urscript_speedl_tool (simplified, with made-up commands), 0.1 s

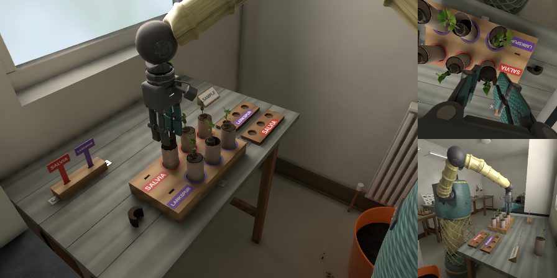R -108 449 593, 0 100 0, -58 0 -81, 37. Camera 1451, 0 62 78, 100 0 0

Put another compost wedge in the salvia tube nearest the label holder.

speedl(in_tool([0.005, 0.005, 0.025, 0.00, 0.00, 0.00]), a=5)
rq_move(174)
